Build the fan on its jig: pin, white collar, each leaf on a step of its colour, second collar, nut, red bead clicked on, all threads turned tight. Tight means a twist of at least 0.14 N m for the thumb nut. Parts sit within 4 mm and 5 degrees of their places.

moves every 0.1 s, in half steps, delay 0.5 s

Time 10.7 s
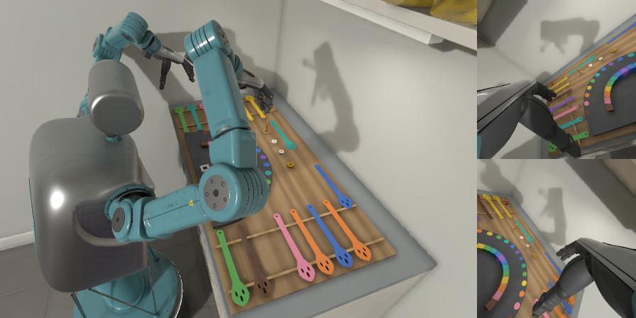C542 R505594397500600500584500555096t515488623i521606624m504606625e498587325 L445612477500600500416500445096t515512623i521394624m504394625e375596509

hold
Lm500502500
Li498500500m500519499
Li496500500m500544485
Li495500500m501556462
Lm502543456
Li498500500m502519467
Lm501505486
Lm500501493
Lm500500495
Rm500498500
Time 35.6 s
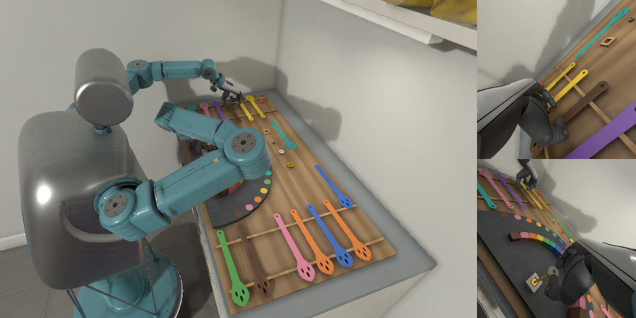C542 R471654426500600500584499555008t517530607i518562608m506544568e505600364 L494670533501600501405501469013t517473606i518434608m506457574e400621513

hold
R499502502
R499506502502500501500
R500508500504500501500
R500510500506500502500
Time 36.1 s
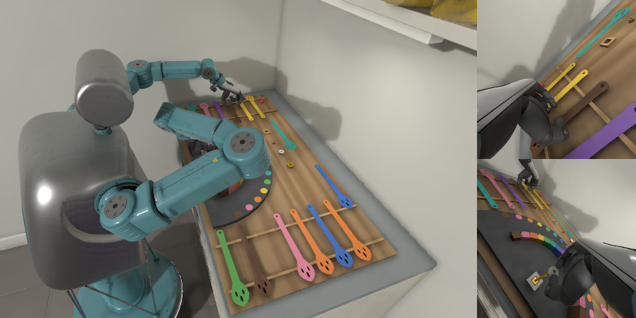C542 R471654426500600500583500555008t517530607i518562608m506544568e505600364 L494671533500600501405501469013t517473606i518434608m506457574e399622513

R500508500506498502500
R500506500
R500506500
R500506500
R500506500
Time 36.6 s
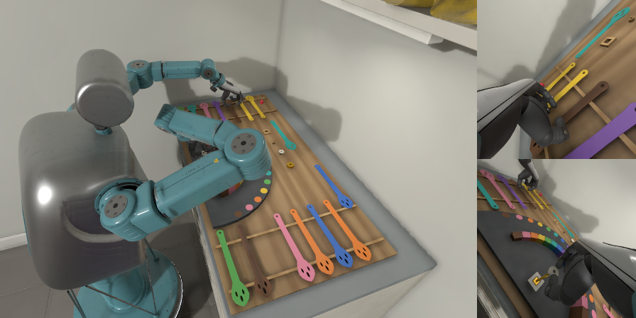C542 R471655426499600503583499555008t517530607i518562608m506544568e506601364 L494671533500600501405501469013t517473606i518434608m506457574e399622513

R500506500
hold
R498502499
hold
hold
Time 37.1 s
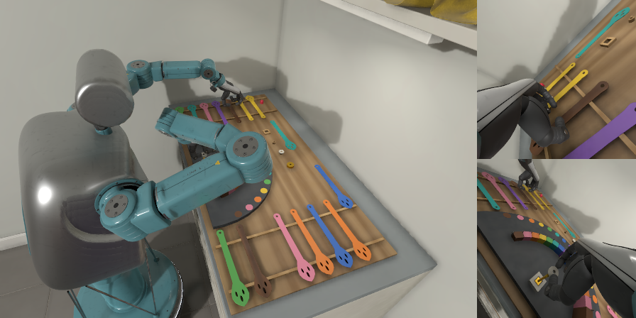C542 R471657427498600504583499556008t517530607i518562608m506544568e506602363 L494671533500600501405501469013t517473606i518434608m506457574e399622513

hold
R500508500
R500516500
R500526500
R500536500
R500540500
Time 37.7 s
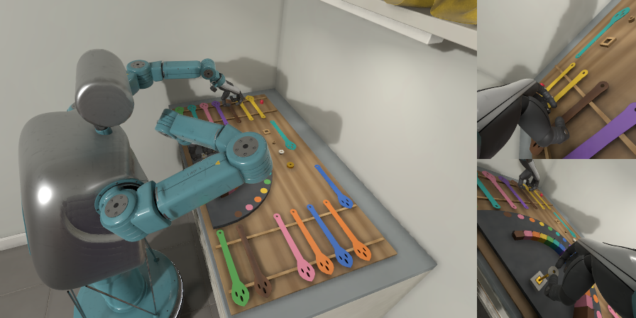C542 R471658426498600504583499556008t517530607i518562608m506544568e506603364 L494671533500600501405501469013t517473606i518434608m506457574e399622513

R500540500
R500534500502500501500
R500526500
R500518500
R500512500
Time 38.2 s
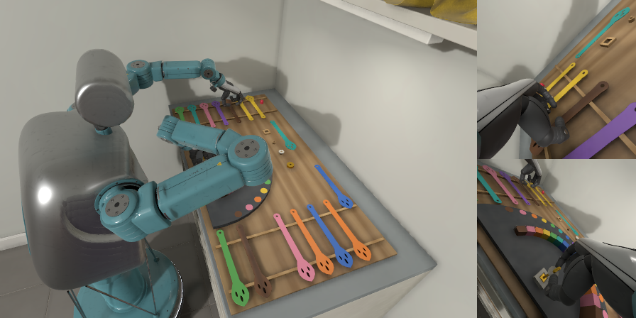C542 R471664426498600504583499556008t517530607i518562608m506544568e507606365 L494671533500600501405501469013t517473606i518434608m506457574e399622513

R500506500
Ri500498500
Ri500499500
Rt500499500i500501500
Rt500498500i500502499
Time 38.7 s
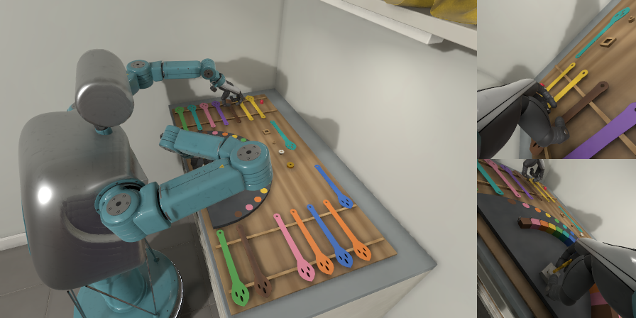C542 R471672426498600505583499556008t517530607i518562608m506544568e508612367 L494671533500600501405501469013t517473606i518434608m506457574e399622513

Rt500497500i500503499
Rt499495501i499507500m500500502
Rt499496500m500500504
Rm500500505
hold
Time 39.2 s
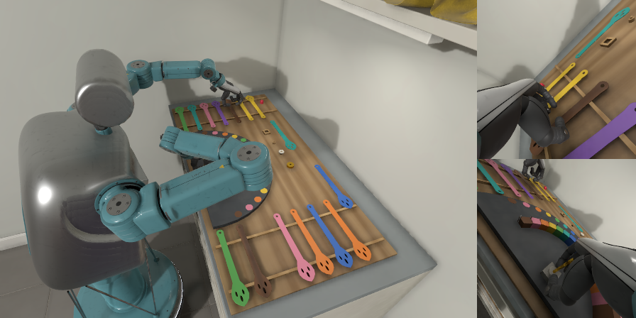C542 R471672426498600505583499556009t517529606i518562608m506544568e508612367 L494671533500600501405501469013t517473606i518434608m506457574e399622513

Rm500500502
Rm500500501
hold
hold
R500488500t500501500i500499500 L495498502
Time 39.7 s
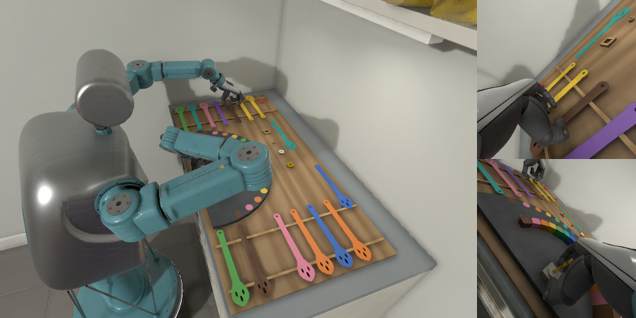C542 R471672426498600505583499556017t517524607i517569608m506544572e508612367 L494671533500600501405501469013t517473606i518434608m506457574e399622513

R500472500t500503499i500498499m500500498e497476492 L490498504500498500500
R500450500t500501500i500499500m500500501
R503432499t500502499i500498499m500500499
R510414496m500500498
R519410490t501501500i500499500m500500501
R547438474i500499500m500500501
R577474457498502499500t500501500i500499500m500500499e519502402
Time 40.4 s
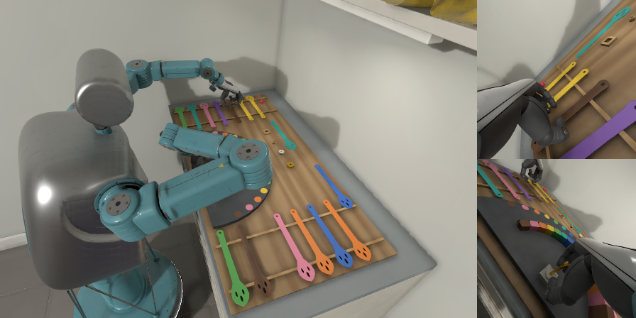C542 R470666427498600505583499556015t517526606i517568607m506544573e507607365 L493670534501600501405501468013t517473606i518434608m506457574e398621513

R595494450t500500501m500500501
R596498448498500499500i500500501
R596502448
R596502448498500499500
R596502448
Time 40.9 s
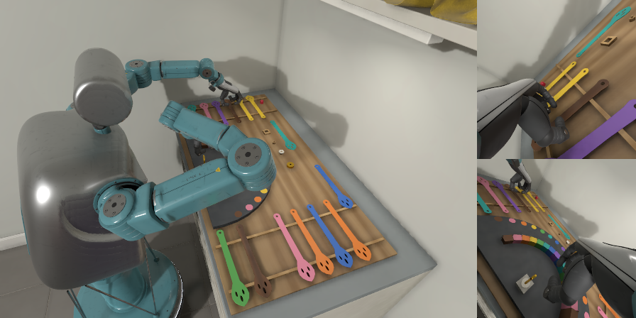C542 R480649421498600504583499555013t517527606i517567607m506544573e509601350 L493670534500600501405501468013t517473606i518434608m506457574e398621513

R594500447e482524420
R594500447499500497500e479520427
R596500448e480520442
R596502448498502499500e481518450
R596502448498502499500
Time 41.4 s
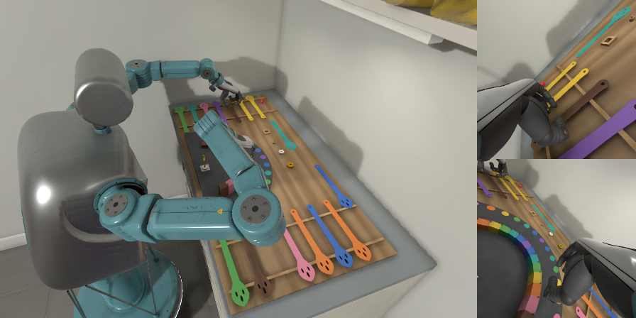C542 R504649408498600503583500555013t517527607i517567608m506543574e510608327 L493670534500600501405501468013t517473606i518434608m506457574e398621513

R594500447
R594500447499500497500
R595500450
R593500451498500499500
R582500455
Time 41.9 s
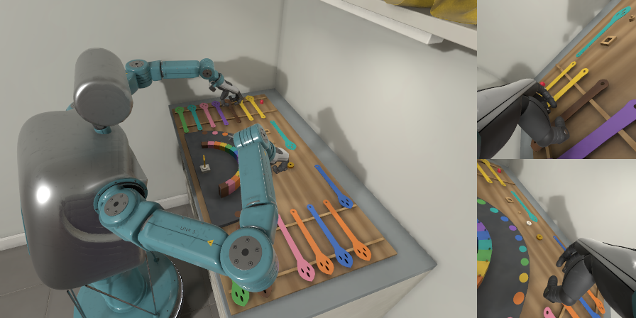C542 R532649393499600502584500555013t517527607i517567608m506543574e504615306 L493671534500600501405501468013t517473606i518434608m506457574e398621513

R569500461
R552500473499502497500
R533500483
R516500493
hold
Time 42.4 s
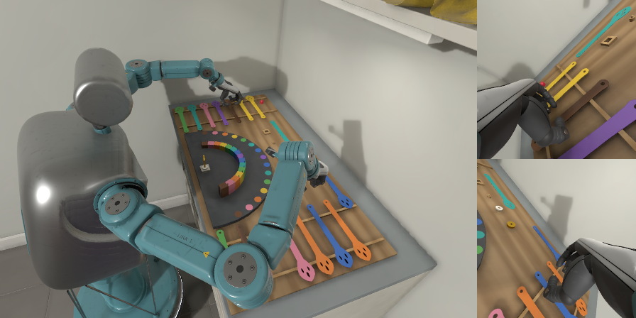C542 R556649379499600501584501555013t517527607i517567608m506543574e503618303 L493670534500600501405501468013t517473606i518434608m506457574e398621513

hold
hold
hold
L500508500
L502516501
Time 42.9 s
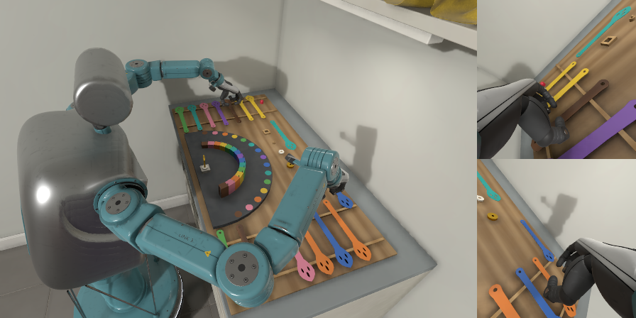C542 R564649375500600500584500554013t517527607i517567608m506543574e503619304 L493670534500600501405501468013t517473606i518434608m506457574e398621513

L504524500
L504528500500502500500
L503524499
L503516499
hold
hold
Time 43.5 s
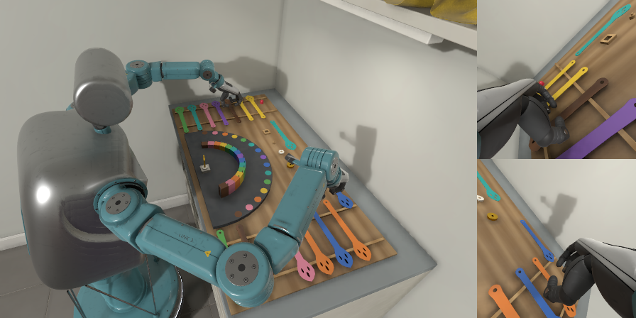C542 R564649375500600500584500554013t517527607i517567608m506543574e503619304 L493673534500600501405501468013t517473606i518434608m506457574e399622513

Lt501498500i500503500
Lt501495500i501505500
hold
Li500505500
Lt500498500i500505500
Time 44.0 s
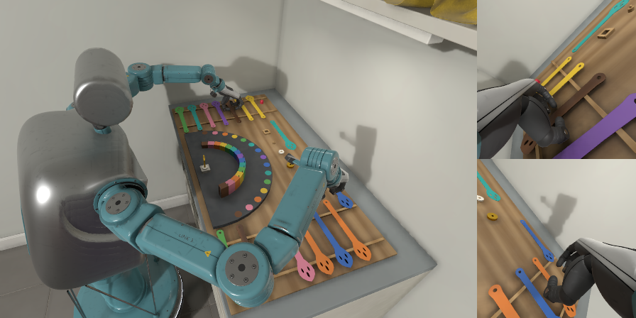C542 R564649375500600500584500554013t517527607i517567608m506543574e503619304 L494677534500600501405501469013t517473606i518434608m506457574e399624513

Lt500502500i500501499
Li500501498m500500498
Lt500500499i501503498
Lt500498499m500500497
Li500502500
hold
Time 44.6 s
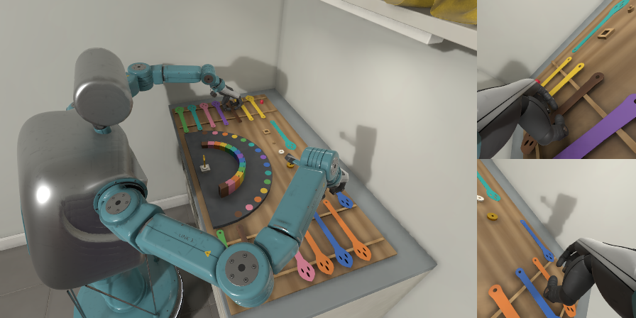C542 R564649375500600500584500554013t517527607i517567608m506543574e503619304 L494677534500600501405501469007t518469607i518439609m506457574e399624513

Lm500500499
L500490500
L499476497
L498454493
L496438483500502500500
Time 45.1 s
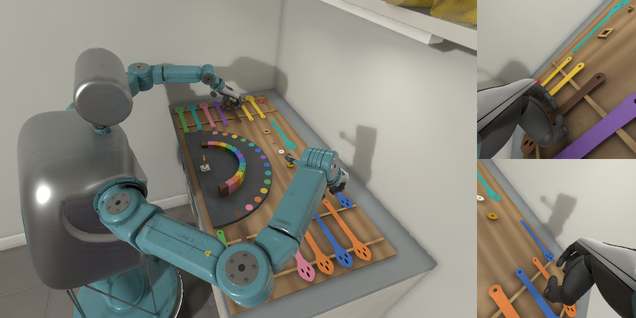C542 R564649375500600500584500554013t517527607i517567608m506543574e503619304 L494677534500600501405501469007t518469607i518439608m506457571e399624513

L488432461499504502500
L478436435499506502500e470460505
Re497492497 L472444418500506500500
L471454411500506500500
L470464406498508499500
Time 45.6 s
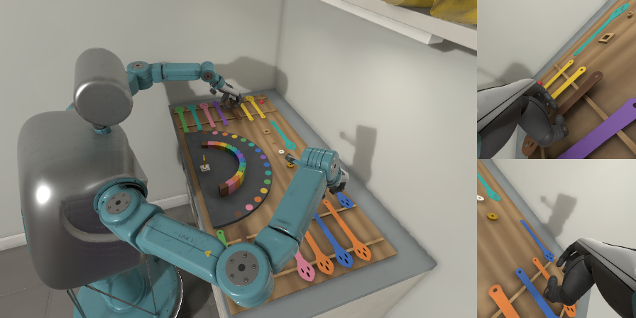C542 R564649375500600500584500554013t517527607i517567608m506543574e503619304 L493670533500600501405501469007t518469607i518439608m506457570e398621513

L469472404497508501500
L468482401499508502500
L466490401499508502500
L466498401499508502500e497482497
L469500399498508499500
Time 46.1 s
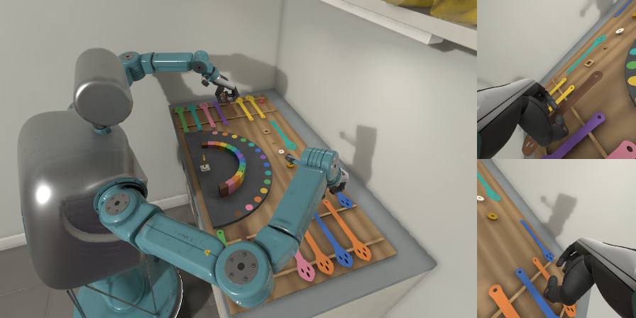C542 R564649375500600501584500554013t517527607i517567608m506543574e503618303 L488656516500600501404501473007t518469606i518439608m506457570e392613514

L469502399500508500500
L468502401499508502500
L469502404499508502500
L472500409498508499500
L475500421498506499500e527482487
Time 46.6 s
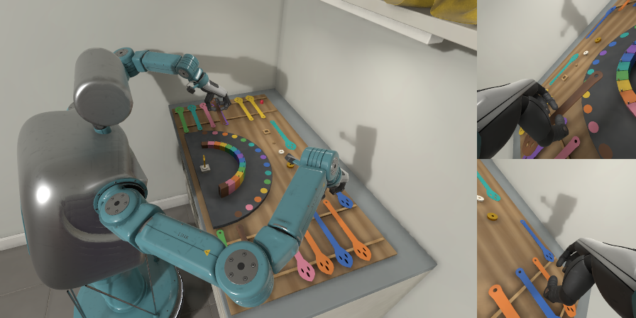C542 R564649375500600500584500554013t517527607i517567608m506543574e503618304 L479652490500600501402500480007t518469606i518439608m506457570e388609514

L479502438499504502500e525478486
L487502458499504502500
L491500473
L496500488
L500500496
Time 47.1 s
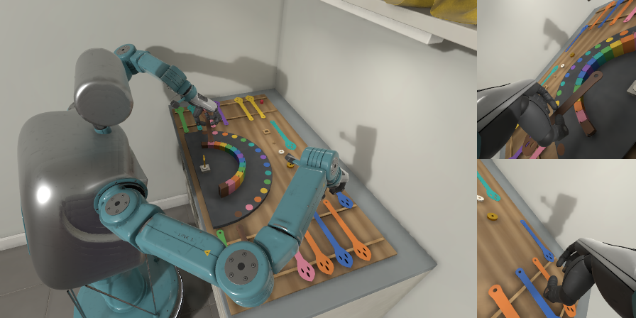C542 R564649375500600500584500554013t517527607i517567608m506543574e503618304 L470652462501600501401501488007t518469606i518439608m506457570e395605511

hold
L500500500
hold
hold
hold
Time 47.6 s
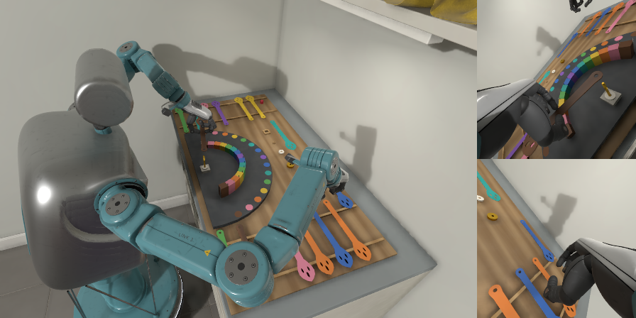C542 R564649375500600500584500554013t517527607i517567608m506543574e503618304 L467652453500600500401500490007t518469606i518439608m506457570e398602509

L500504500502502501500
L501510498502504501500
L501516498504506501500
L503518499504506500500
L503516499503506499500
L501512498502504501500
L500508500
L500506500
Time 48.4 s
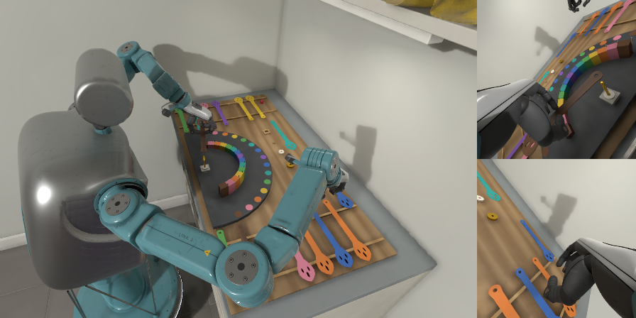C542 R564649375500600500584500554013t517527607i517567608m506543574e503618304 L467654453500600501400500492007t518469606i518439608m506457570e398603509

L500508500
L500510500
hold
hold
hold
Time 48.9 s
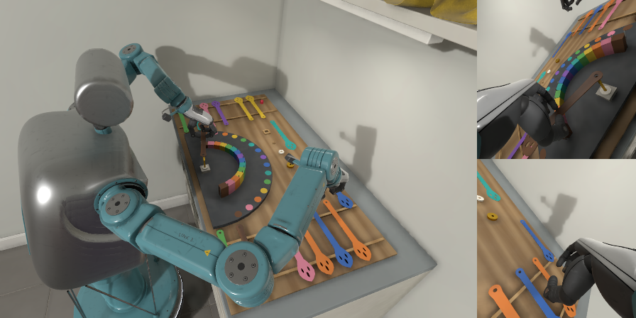C542 R564649375500600500584500554013t517527607i517567608m506543574e503618304 L468657453500600504400500495007t518469606i518439608m506457570e399605510

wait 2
L500510500
L500520500
L500534500
L500540500
L500540500
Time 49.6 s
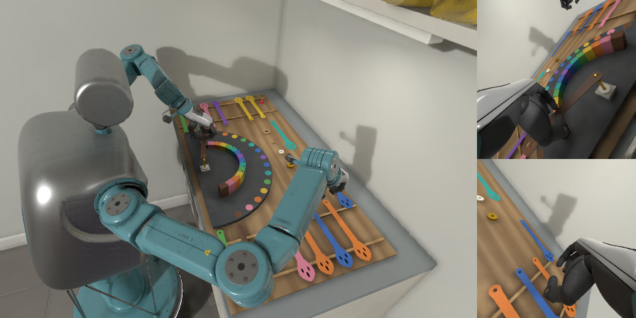C542 R564649375500600500584500554013t517527607i517567608m506543574e503618304 L468658453500600503400500495007t518469606i518439608m506457570e400605510

L500534500
L500526500e505508498
L500516500
L500508500
Lt499500500
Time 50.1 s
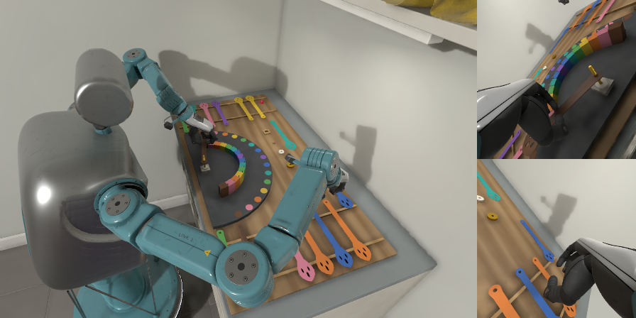C542 R564649375500600500584500554013t517527607i517567608m506543574e503618304 L468667453499600503400500495007t518469606i518439608m506457570e401611510

Lt499500500i500501500
Lt500501500i500499500
Lt500501500i500498500
Lt500502500i499497500
Lt500504500i499494500m500500502
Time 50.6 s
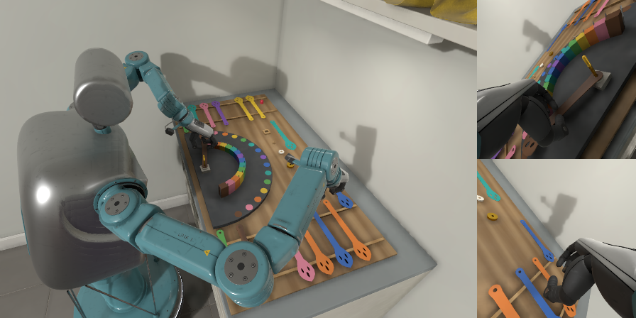C542 R564649375500600500584500554013t517527607i517567608m506543574e503618303 L468671453500600503400500495007t518469607i518439608m506457570e402612510

Lt500502500m500500503
Li500497499
Lm500500502
hold
hold
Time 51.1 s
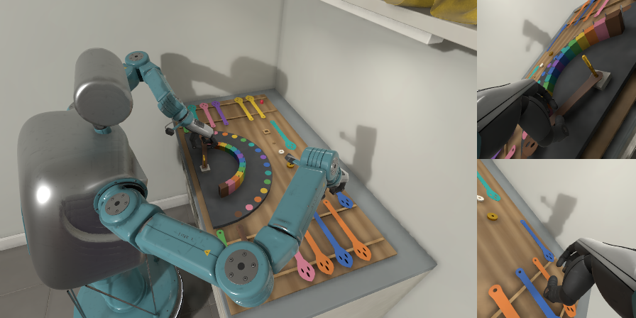C542 R564649375500600500584500554013t517527607i517567608m506543574e503618303 L468671453500600503400500495011t518471607i517436609m506457571e402612510

L500488500
L499472502
L497450512500496500500
L495436528500490500500
L492444559500482500500
L486460589498474499500
L484472606498468499500e426498518
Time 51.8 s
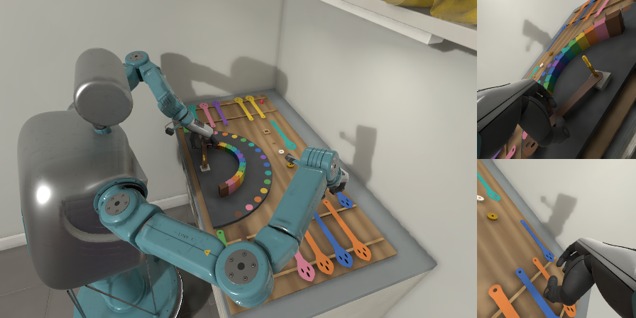C542 R564649375500600500584500554013t517527607i517567608m506543574e503618303 L468669453500600503400500495013t518472607i517433608m506457574e401611510

L485476608498466499500
L485478608498466499500
L483478607498466499500
L486482595500470500500
L489484582500474500500e469498503
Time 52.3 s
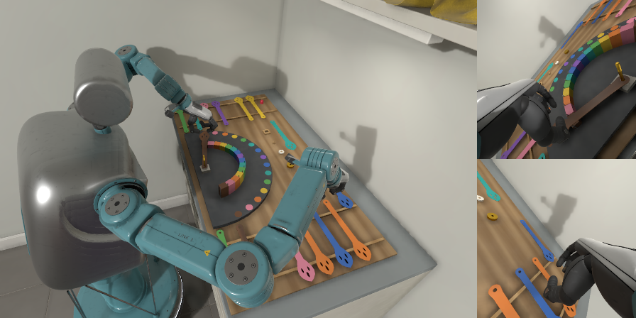C542 R564649375500600500584500554013t517527607i517567608m506543574e503618303 L465656468500600502402500480013t518472607i517433608m506457574e387607514

L492488557500482500500
L494492536500488500500
L497498518
hold
hold
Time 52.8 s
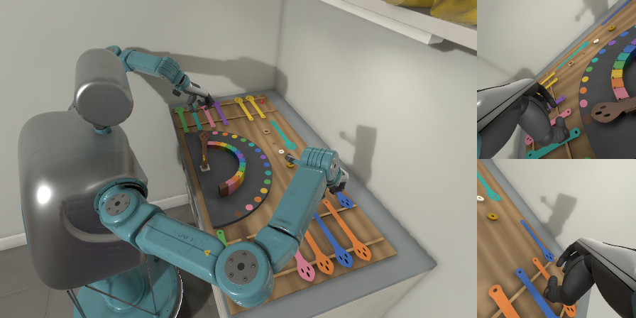C542 R564649375500600500584500554013t517527607i517567608m506543574e503618303 L462651493500600500411500454013t518472607i517433608m506457574e375609516

hold
B499496500
B498487501
B497478502
B497479501
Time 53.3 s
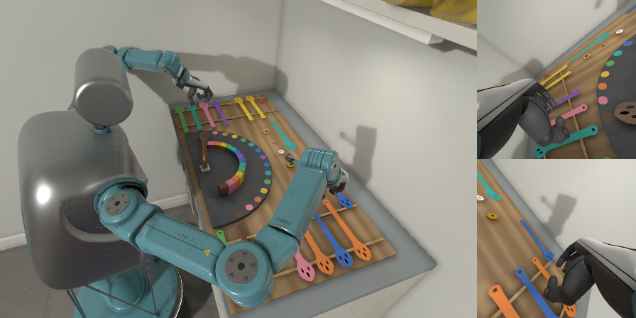C542 R564649375500600500584500554013t517527607i517567608m506543574e503618303 L460649502500600500416500446013t518472607i517433608m506457574e372609516

hold
hold
hold
hold
hold
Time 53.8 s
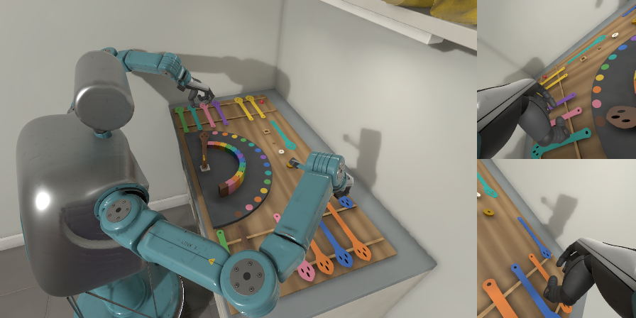C542 R567649368500600501584500554013t517527607i517567608m506543574e506618297 L463649495500600500416500445013t518472607i517433608m506457574e374609509

hold
L499502502
R505508498500502500500 L500508504
R512518496500506500500 L500518511500502500500
R519532495500510500500 L501532520500506500500
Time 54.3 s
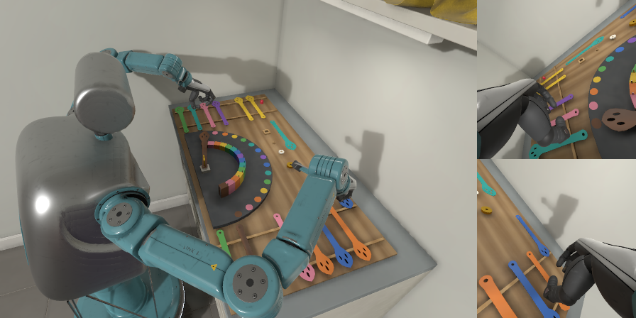C542 R567649368500600500584500554013t517527607i517567608m506543574e506618297 L463649495500600500416500445013t518472607i517433608m506457574e375609509

R528542494500514500500 L503544531500510500500
R538556491500520500500 L504552549500512500500
R543564489500524500500 L503554564500516500500
R539562490498522499500 L503550574500520500500
R533552492499516497500 L504544577500520500500
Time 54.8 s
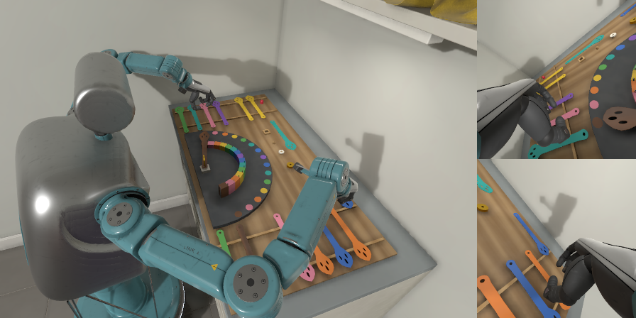C542 R569653368500600500586500551013t517527607i517567608m506543574e507619297 L463653497500600500415500447013t518472607i517433608m506457574e373611509

R524536494501512498500 L504536571501518498500
R514522497500508500500 L503528557501514498500
R507510498 L502518539501510498500
L501512524500506500500
L502506512
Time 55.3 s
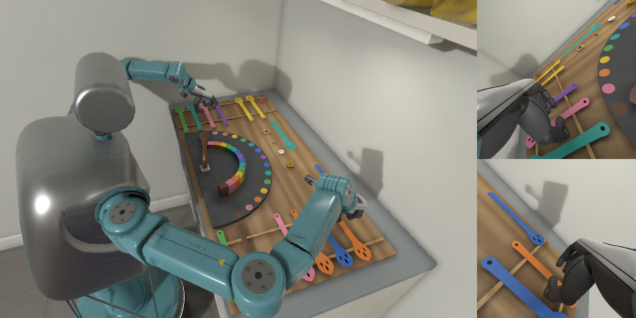C542 R579668365500600500594500535013t517527607i517567608m506543574e509623301 L465666514499600500408499461013t518472607i517433608m506457574e369618510

hold
hold
hold
hold
L500506500e498494499
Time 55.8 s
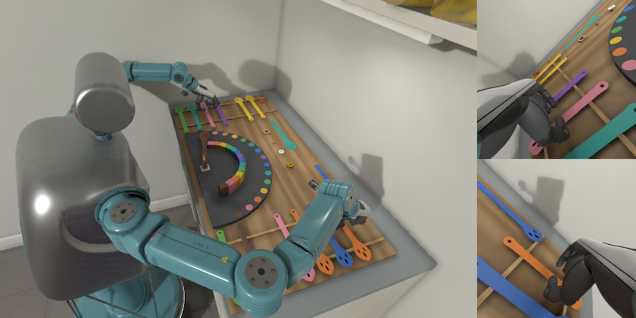C542 R582671365500600500595500531013t517527607i517567608m506543574e510624302 L465671524500600500405500469013t518472607i517433608m506457574e370621510

L498516499
L498524499
L499528502
L499522502
L500514500
L500508500
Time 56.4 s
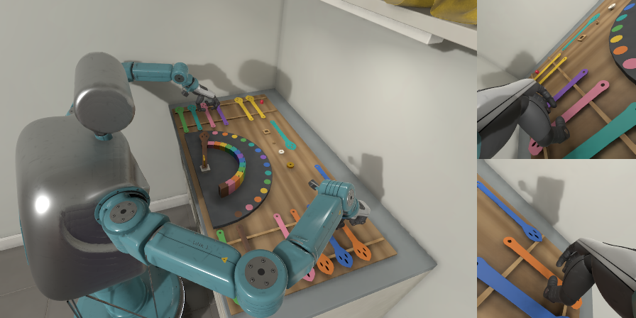C542 R581671365500600500595500531013t517527607i517567608m506543574e510624302 L465672524500600500405500468013t518472607i517433608m506457574e370620510

hold
hold
Lt500497500i500503500
Lt500495500i500505500
hold
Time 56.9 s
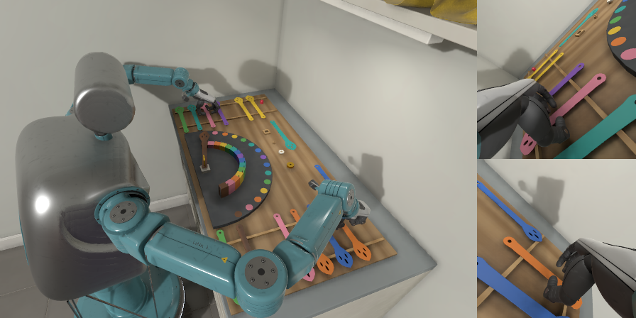C542 R581671365500600500595500531013t517527607i517567608m506543574e510624302 L465677524500600500405500468013t518472607i517433608m506457574e370622511

Li501505500
Li501505500
Lt500502499i500501499
Lm500500498
hold
Lt500498500i500502500m500500497
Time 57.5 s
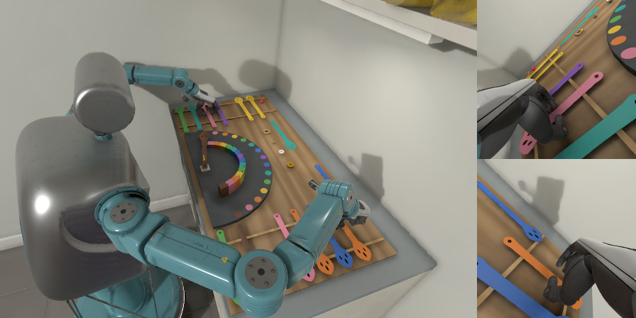C542 R581671365500600500595500531013t517527607i517567608m506543574e510624302 L465678524500600500405500468007t518468607i518438608m506457574e370622510

Lt500498500
Lt500500501i500501501m500500503
Lt500500499i500499500m500500502
Lt500500499i500500499m500500501
Lt500501500m500500498
Lt500502500i500499500
